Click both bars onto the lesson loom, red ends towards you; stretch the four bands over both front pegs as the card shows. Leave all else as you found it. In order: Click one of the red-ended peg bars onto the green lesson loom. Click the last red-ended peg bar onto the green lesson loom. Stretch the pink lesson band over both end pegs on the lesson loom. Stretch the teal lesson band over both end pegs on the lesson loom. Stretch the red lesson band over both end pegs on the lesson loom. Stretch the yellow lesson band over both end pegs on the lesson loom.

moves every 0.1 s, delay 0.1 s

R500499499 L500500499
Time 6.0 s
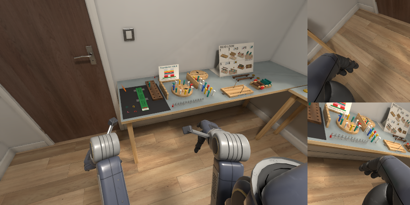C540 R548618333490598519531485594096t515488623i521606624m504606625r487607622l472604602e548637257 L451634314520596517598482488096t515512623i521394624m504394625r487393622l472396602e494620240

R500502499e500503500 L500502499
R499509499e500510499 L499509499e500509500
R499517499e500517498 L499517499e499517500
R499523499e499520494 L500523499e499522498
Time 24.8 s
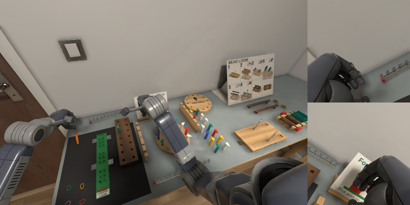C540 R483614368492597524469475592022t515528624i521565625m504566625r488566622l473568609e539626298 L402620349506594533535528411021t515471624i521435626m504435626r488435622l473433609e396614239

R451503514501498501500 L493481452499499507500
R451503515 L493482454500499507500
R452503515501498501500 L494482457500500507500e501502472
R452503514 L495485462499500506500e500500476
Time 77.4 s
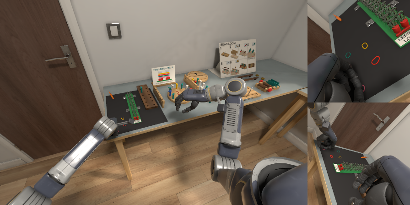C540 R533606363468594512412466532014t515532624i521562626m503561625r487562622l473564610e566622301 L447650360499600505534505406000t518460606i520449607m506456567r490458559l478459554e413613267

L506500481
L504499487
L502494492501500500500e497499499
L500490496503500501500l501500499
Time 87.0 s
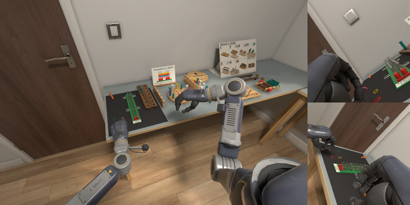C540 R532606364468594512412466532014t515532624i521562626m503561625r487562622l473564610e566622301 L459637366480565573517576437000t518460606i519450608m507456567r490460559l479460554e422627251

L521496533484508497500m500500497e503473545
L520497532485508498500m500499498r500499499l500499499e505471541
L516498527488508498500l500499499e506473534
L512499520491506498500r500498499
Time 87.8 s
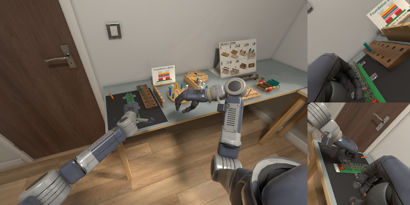C540 R532606363468594512412466532014t515532624i521562626m503562625r487562622l473564610e566622301 L473636386496587549507550413000t518460606i519450608m507455563r490457556l478458551e425609278

L499500498
hold
L499502501499500500500
L500504505497500500500
L500505506495500500500
L500505503495500500500
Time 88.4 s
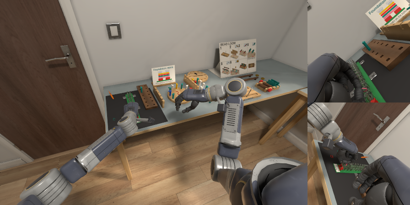C540 R532606363468594512412466532014t515532624i521562626m503561625r487562622l473564610e566622301 L473637387496588548507548412000t518460606i519450608m507455563r490457556l478458551e425608279

L500505500496500499500
L500503499
L500501497
L500500495
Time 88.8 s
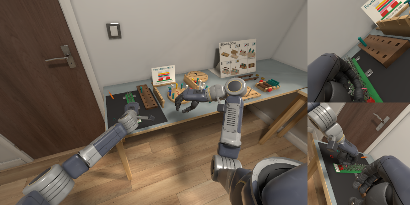C540 R532606363468594512412466532014t515532624i521562626m503562625r487562622l473564610e566622301 L473639388497590542508543410000t518460606i519450608m507455563r490457556l478458551e427607281

L500500493
L500500493
L499500494
L499500495
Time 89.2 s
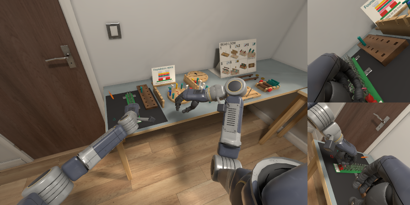C540 R532606363468594512412466532014t515532624i521562626m503561625r487562622l473564610e566622301 L473640386497590543508543410000t518460606i519450608m507455563r490457556l478458551e426608279

L498500496
L496500497
L494499497
L493498496500498500500
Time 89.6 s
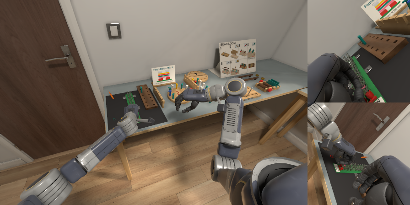C540 R532606363468594512412466532014t515532624i521562626m503562625r487562622l473564610e566622301 L472640385497590542508543410000t518460606i519450608m507455563r490457556l478458551e425609278

L492498496500495498500
L490498497500495494500
L489499497500495491500e494502495
L490500496500494491500
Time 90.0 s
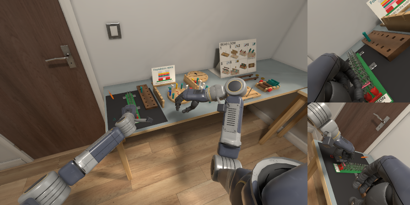C540 R532606363468594512412466532014t515532624i521562626m503561625r487562622l473564610e566622301 L469640384498591542514542410000t518460606i519450608m507455563r490457556l478458551e424610276

L491502496500494491500
L494504497501494490500
L495505498501494490500
L496504499502494490500
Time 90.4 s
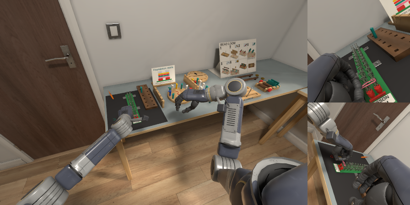C540 R532606363468594512412466532014t515532624i521562626m503562625r487562622l473564610e566622301 L467641383508590543527540412000t518460607i519450608m507455563r490457556l478458551e423613273

L496504501502494490500
L496503503502494490500
L495502504502495491500
L495502504502495493500
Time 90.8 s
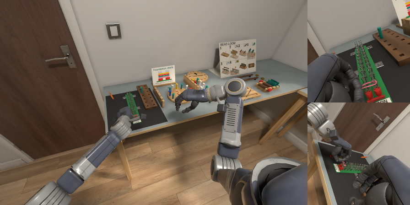C540 R532606363468594512412466532014t515532624i521562626m503562625r487562622l473564610e566622301 L467642384517587547540537416000t518460606i519450608m507455563r490457556l478458551e425616271

L496501503502496495500
L496500502
L497502499
L498506496
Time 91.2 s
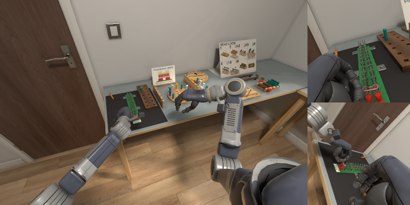C540 R532606363468594512412466532014t515532624i521562626m503561625r487562622l473564610e566622301 L466642385521584550547536419000t518460607i519450608m507455563r490457556l478458551e426617271

L499509493
L500508492
L499505494
hold
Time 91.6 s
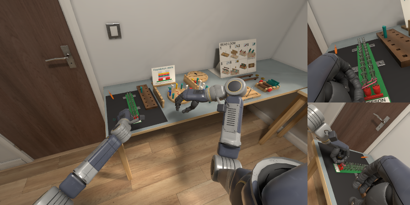C540 R532606363468594512412466532014t515532624i521562626m503561625r487562622l473564610e566622301 L467645383521584550547536420000t518460606i519450608m507455563r490457556l478458551e427618269

L498502497
L499502497
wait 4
L499502497
hold
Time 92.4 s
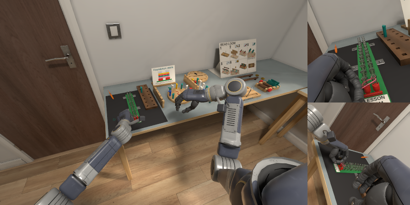C540 R532606363468594512412466532014t515532624i521562626m503562625r487562622l473564610e566622301 L467646383521584550547536420000t518460606i519450608m507455563r490457556l478458551e427619268

hold
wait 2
L499502497
hold
hold
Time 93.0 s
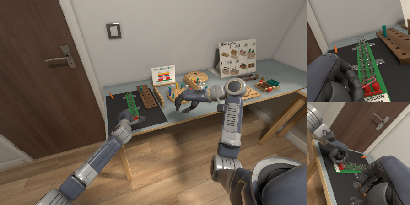C540 R532606363468594512412466532014t515532624i521562626m503562625r487562622l473564610e566622301 L467646382521584550547536420000t518460606i519450608m507455563r490457556l478458551e427619268

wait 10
L498499500
L497496503
L498496504
L499497504
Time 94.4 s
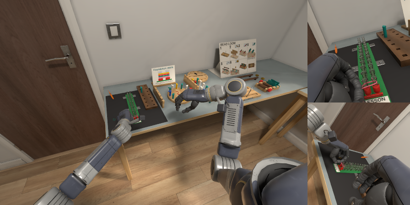C540 R532606363468594512412466532014t515532624i521562626m503561625r487562622l473564610e566622301 L467645384521584550547536420000t518460607i519450608m507455563r490457556l478458551e427619269

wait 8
Lr499500500
Lt501496497i501502497m500500502r499501502l500501501
Lt500503499i499494499m500502504r500502507l501501503
Lt500507501i499489500m499501508r500502506l501502507
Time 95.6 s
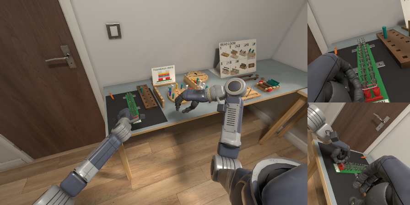C540 R532606363468594512412466532014t515532624i521562626m503561625r487562622l473564610e566622301 L467644385521584550547536420000t518460606i520450607m507455564r490458557l478459551e427618270

Lt500508501i498489501m499499507r500501507l501501504
Lt500507501i498490501m500500504r500501505
Lt500503500m500500502r500500502l500500502
Lt500500499i499494502m500500502r500500502
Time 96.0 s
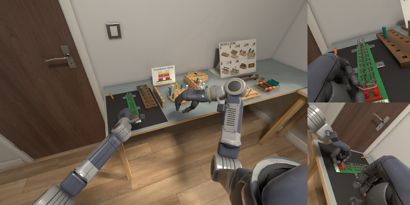C540 R532606363468594512412466532014t515532624i521562626m503561625r487562622l473564610e566622301 L467644385521584550547536420006t518468607i518440607m506456571r490460565l479460556e427618270

Lt500499500i499495502m500500502r500500501
Lt500499500l500500501
L497499500m500501501l500500501
Li499497502
L498500500
L498501499l501501501
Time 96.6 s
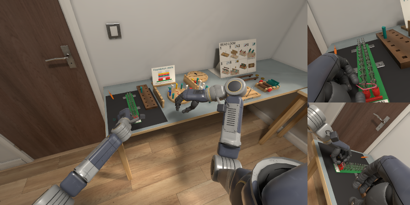C540 R532606363468594512412466532014t515532624i521562626m503562625r487562622l473564610e566622301 L467645385521584550547536420005t518468607i518437608m506457574r490460566l478460559e427618270

hold
Li499498501
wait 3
L497500499501501494500e494500498
L497501499502503488500i499498502
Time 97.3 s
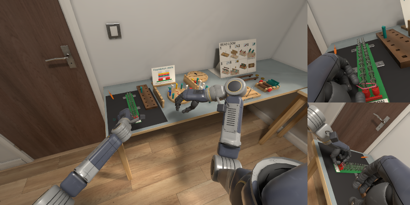C540 R532606363468594512412466532014t515532624i521562626m503561625r487562622l473564610e566622301 L467645385521584550547536420005t518467607i518438608m506457574r490460566l479461560e427618270

L497501499502504485500
L497501499502504485500i499498501
L497501499502504485500
L497501499502504485500
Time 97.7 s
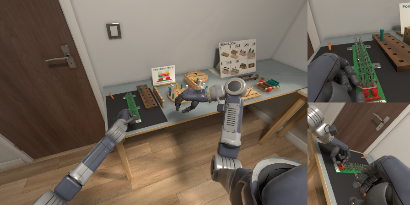C540 R532606363468594512412466532014t515532624i521562626m503562625r487562622l473564610e566622301 L467645385539576551549530418005t518467607i518438609m506457574r490460566l479461560e424619266

L497501499502504486500
L497501499501503487500
L497501499501502491500
hold
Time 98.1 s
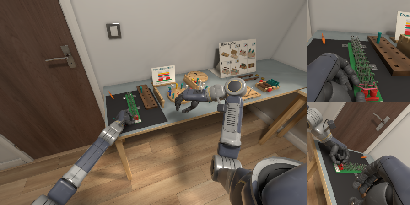C540 R532606363468594512412466532014t515532624i521562626m503562625r487562622l473564610e566622301 L468645385557565550549522416005t518467606i518439608m506457574r490460566l479461560e421620264

hold
hold
L497498500494497498500i499498500
L497496500488494497500
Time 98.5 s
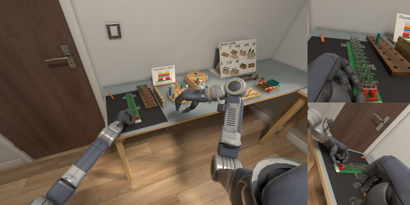C540 R532606363468594512412466532014t515532624i521562626m503561625r487562622l473564610e566622301 L468645385559563550549521416005t518467606i518439608m506457574r490460566l479461560e420620264

L497495500485493496500e496486516
L497496500486494496500
L498497500492496498500
Li500501500
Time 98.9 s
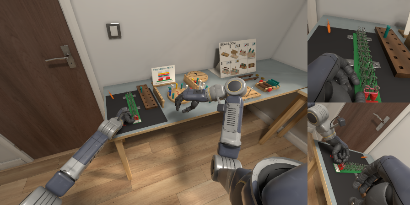C540 R532606363468594512412466532014t515532624i521562626m503561625r487562622l473564610e566622301 L467644385559569543558502418005t518467606i518438608m506457574r490460566l479461560e419615269

L501498498499500500500
hold
hold
hold
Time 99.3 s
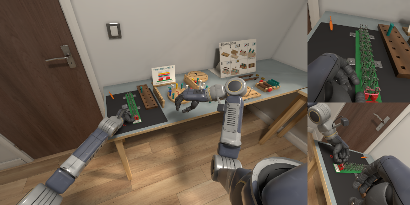C540 R532606363468594512412466532014t515532624i521562626m503561625r487562622l473564610e566622301 L467643385558570542559499419005t518467607i518438608m506457574r490460566l479461560e419614270

L496494498499503504500
L493489496498506508500
L493489496498508511500
L495492496498509513500
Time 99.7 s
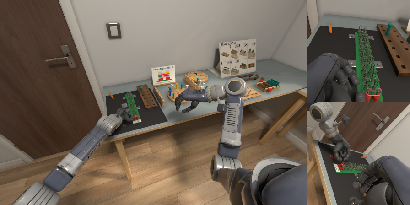C540 R532606363468594512412466532014t515532624i521562626m503562625r487562622l473564610e566622301 L465641384556574538555501416005t518467607i518438608m506457574r490460566l479461560e417612271

L496493497498509514500
L497493497498509515500
L497493496498509515500e494483510
L495493496499509515500e493483508
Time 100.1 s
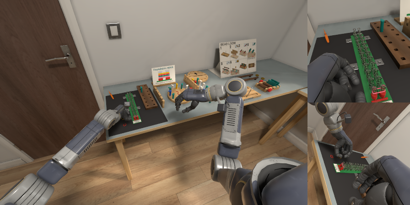C540 R532606363468594512412466532014t515532624i521562626m503562625r487562622l473564610e566622301 L463639382544585528542509410005t518467607i518438608m506457574r490460566l479461560e414606274

L487493496500509515500e490486504
L480494495501509515500e487488500
L475495494501508515500
L473495493502508515500
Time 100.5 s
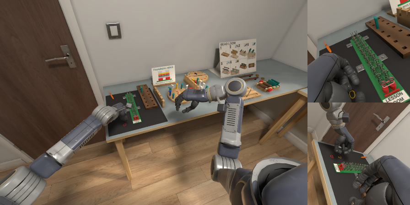C540 R532606363468594512412466532014t515532624i521562626m503561625r487562622l473564610e566622301 L457637380526594523527516405005t518467607i518438608m506457574r490460566l479461560e409600276

L472495493502508515500
L472494494503508514500
L476495494503507512500
L481497495503505510500
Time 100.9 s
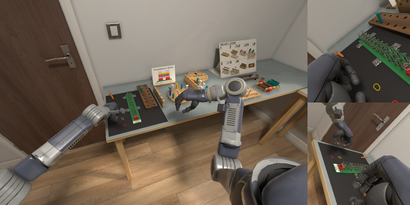C540 R533606363468594512412466532014t515532624i521562626m503562625r487562622l473564610e566622301 L445635378507597524510523403005t518467607i518438608m506457574r490460566l479461560e403597272

L489498496e493495497
L496499498501501502500
hold
L501499499500500500500
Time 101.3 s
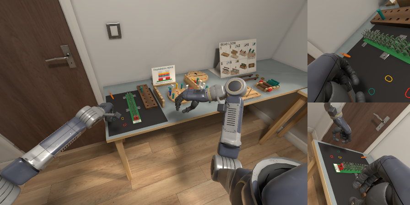C540 R533606363468594512412466532014t515532624i521562626m503562625r487562622l473564610e566622301 L439634377499597526503526404005t518467607i518438608m506457574r490460566l479461560e399595270

L501500500499499499500t500496500i501505500
L499507505496494499500
L497514510492488499500t500496500i501505500
L497518513490486499500i500505500
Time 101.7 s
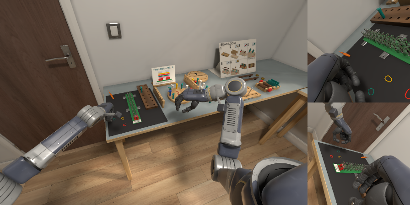C540 R533606363468594512412466532014t515532624i521562626m503562625r487562622l473564610e566622301 L439635378499597523507523403001t518465607i519442608m506457574r490460566l479461560e401595272

L497518513491486499500i500505500
L498517511492487499500t500499500i501505500
L498516509493488498500t500498500
L498513504496493499500t500496500i500502499
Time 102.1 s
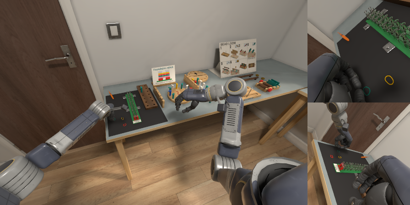C540 R532606363468594512412466532014t515532624i521562626m503562625r487562622l473564610e566622301 L438644383498600509527509404000t518463607i519447608m506457574r490460566l479461560e411593281

L499509501499498500500t500496500
L499507499500499500500t500498499
L501506497t500498498i500503498m500500499r500500498l500500499
L504503488i501504498m500500497r500500497l500500498
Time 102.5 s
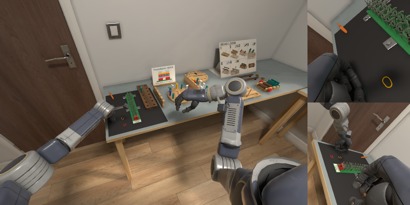C540 R533606363468594512412466532014t515532624i521562626m503561625r487562622l473564610e566622301 L437649384499600505534505406000t517460607i519448608m506457574r490460566l479461560e415593284

L507500478r500500497l500500497e487506489
L508500472t501497498i501505497m500500497r500500497e485507486
L508500470m500500497r500500497l501499497e487509486
L509500470i501504498m500500497r500500497e488509486
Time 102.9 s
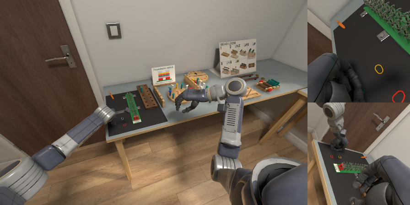C540 R533606363468594512412466532014t515532624i521562626m503561625r487562622l473564610e566622301 L440650377498600505534505406000t517460606i519449608m506457571r490460563l479461557e411596279

L509500471m500500497r500500497l501499498
L509499471m500500497r500499498l500500498
L509500471r500499498l500499498
L509500472m500499498
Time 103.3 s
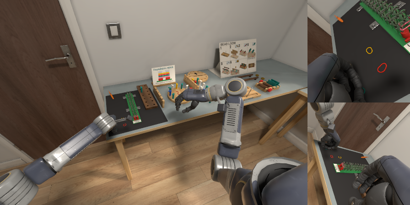C540 R533606363468594512412466532014t515532624i521562626m503561625r487562622l473564610e566622301 L444650364498600505534505406000t518460606i520450607m506457567r490460560l479460554e406600273

L508499474r500499498l500499499e495506490
L506500480m500499499e495503493
L504499487r499499499
L502494493r499499499
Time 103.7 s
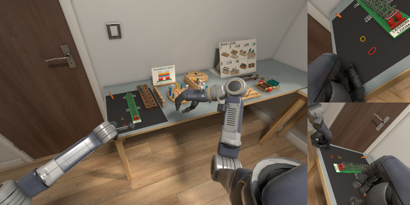C540 R532606363468594512412466532014t515532624i521562626m503562625r487562622l473564610e566622301 L448650354498600505534505406000t518460606i520450607m506456565r490459558l479459553e404604268

L500490496502500501500
L500491496509500503500
L500495494515500505500
L500497492517500505500i500503498
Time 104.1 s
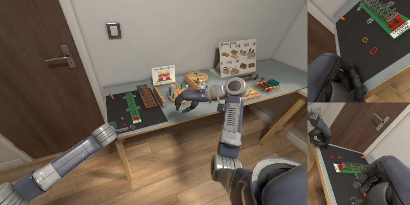C540 R532606363468594512412466532014t515532624i521562626m503561625r487562622l473564610e566622301 L449647352496599511534511407000t518460606i520450607m506455565r490458557l478459552e403604266

L500498492517500506500e497512482
L501498492517500506500e498511483
L501498492518500506500t500498499i500502499r500499500e500512483
L500499492518500506500m500500501r500500501l500500501e501512483
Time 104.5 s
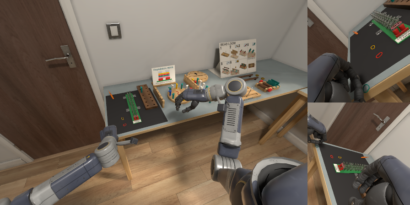C540 R532606363468594512412466532014t515532624i521562626m503561625r487562622l473564610e566622301 L449646350487593536532538413000t518460606i520450607m506455565r490458557l478459552e402610258

L500498493516500505500t500499499i500501499m500501502r500500502l501501501
L501498496510500503500r500501502l501501502
Lm500500502
Lr500500501
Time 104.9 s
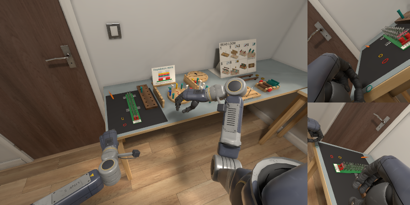C540 R532606363468594512412466532014t515532624i521562626m503562625r487562622l473564610e566622301 L449645348481582555528558423000t518461606i520449607m506456566r490458559l479460554e402614252

Lm500500501
L499500500499500500500
L498500502493500498500
L498500505486500496500
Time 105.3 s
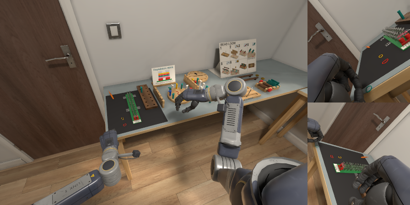C540 R532606363468594512412466532014t515532624i521562626m503561625r487562622l473564610e566622301 L449645348481582554528558423000t518461606i520449607m506456568r490459560l479460555e403614252

L499499506483501495500
L500499506483501494500e498485519
L499499506483500494500
L499500507483500495500
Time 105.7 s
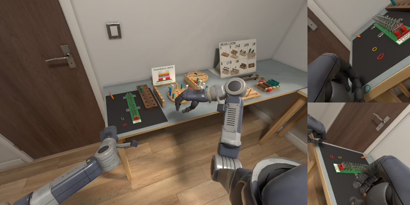C540 R532606363468594512412466532014t515532624i521562626m503561625r487562622l473564610e566622301 L448645350488593534531536412000t518461606i520449607m506456568r490459560l479460555e402610258

L499501507482500494500
L499502506483500494500
L500504503489500496500
L500507500
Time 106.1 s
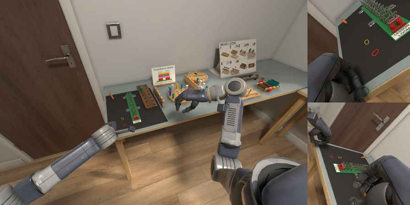C540 R532606363468594512412466532014t515532624i521562626m503561625r487562622l473564610e566622301 L448646352496600509533510406000t518461606i520449607m506456568r490459560l479460555e403604266

L500508499499500500500
L500507498
hold
L500500498
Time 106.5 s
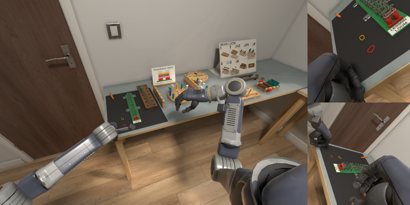C540 R533606363468594512412466532014t515532624i521562626m503562625r487562622l473564610e566622301 L449650353498600505533505406000t518461606i520449607m506456568r490459560l479460555e404605267

L500494497501500500500t500496498i500504498e497496500
L500489497503500501500m500500498r500500499l500499499
L500491495509500503500t501496499r500499498l500499498
L500496493515500505500m500499498
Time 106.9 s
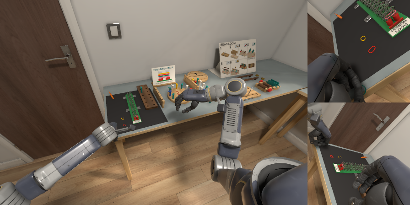C540 R532606363468594512412466532014t515532624i521562626m503562625r487562622l473564610e566622301 L449648352497600507533507406000t517461605i519450607m507456567r490459560l479460554e403604267

L500498492517500505500m500499498r500499498
L500498492517500505500e497513482
L501498492518500506500e498512483
L501498492518500506500e500512483
